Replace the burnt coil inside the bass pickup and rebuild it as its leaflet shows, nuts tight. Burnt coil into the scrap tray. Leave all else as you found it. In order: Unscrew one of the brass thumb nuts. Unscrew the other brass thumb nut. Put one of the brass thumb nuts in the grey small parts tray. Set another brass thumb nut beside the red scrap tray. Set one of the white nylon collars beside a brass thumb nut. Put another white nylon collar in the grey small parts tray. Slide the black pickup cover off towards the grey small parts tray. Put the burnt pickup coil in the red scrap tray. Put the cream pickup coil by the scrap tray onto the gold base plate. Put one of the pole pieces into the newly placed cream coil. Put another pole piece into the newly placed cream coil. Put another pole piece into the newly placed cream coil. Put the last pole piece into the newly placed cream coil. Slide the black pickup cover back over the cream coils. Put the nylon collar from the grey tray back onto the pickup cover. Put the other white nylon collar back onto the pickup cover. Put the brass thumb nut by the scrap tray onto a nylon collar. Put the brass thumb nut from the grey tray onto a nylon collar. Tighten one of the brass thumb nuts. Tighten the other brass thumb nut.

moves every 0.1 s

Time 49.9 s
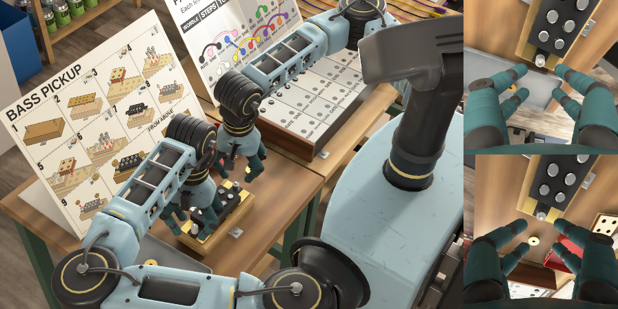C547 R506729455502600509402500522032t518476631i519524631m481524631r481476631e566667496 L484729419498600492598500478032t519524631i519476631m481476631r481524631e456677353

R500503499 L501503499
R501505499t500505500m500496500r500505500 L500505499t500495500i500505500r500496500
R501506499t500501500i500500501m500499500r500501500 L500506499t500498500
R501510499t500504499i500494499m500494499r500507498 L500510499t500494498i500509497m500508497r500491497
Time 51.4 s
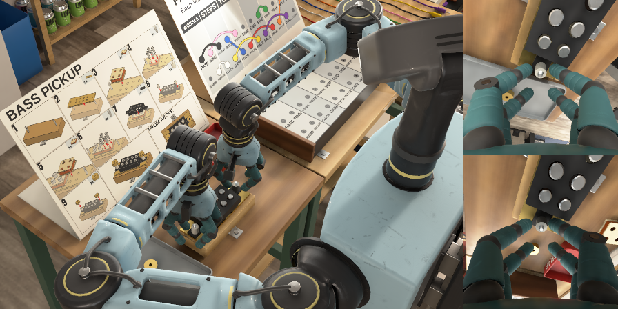C547 R506736455502600508402500522019t518482631i519518631m481518631r481482631e565670496 L484736419498600492598500478019t519518631i519482631m481482631r481518631e457680353

hold
Rt500505500i500494500m500495500r500505500 Lt500496500m500505500r500495500
Rt500501499i500498499m500498499r500502499 Lt500496500i500505500m500504500r500495500
Rt500504498i500493497m500494497r500506497 Lt500498499i500504498m500505498r500496498
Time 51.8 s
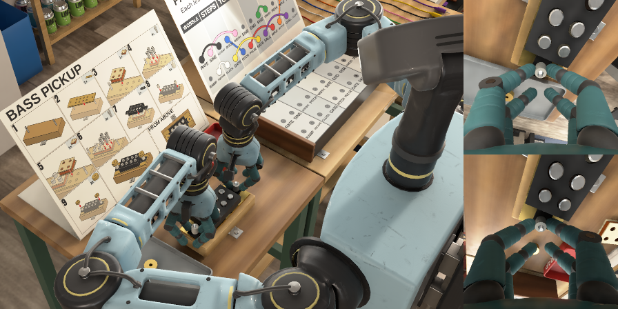C547 R506736455502600508402500522011t518486631i519514631m481513631r481487631e565670496 L484736419498600492598500478010t519513631i519487631m481488631r481512631e457680353

Rt500505498i500491496m500493497r500508497 Lt500496498i500508497m500508497r500492497
R501498499i500492497 L501499499t500496498r500494497
R501495499r500504499 L501495499t500495498i500508497m500506498r500494498
R501490499 L501490499t500495499m500503499
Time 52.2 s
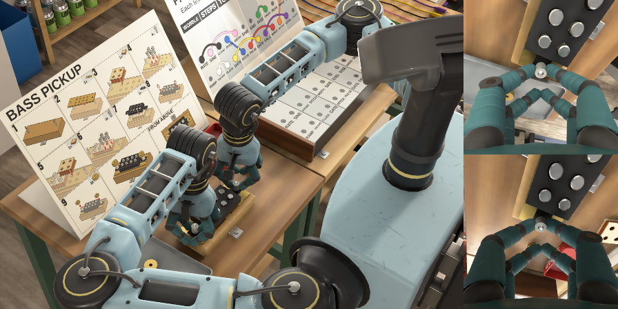C547 R506735455502600509402500522009t518488630i519513631m481508629r481493629e565670496 L484736419498600492598500478009t519512630i519487631m481493629r481507629e457680353

R501484499 L501484499r500497499
R501480499 L501480499
R501476500 L501475500
R502475501500504500500 L500474498500498500500
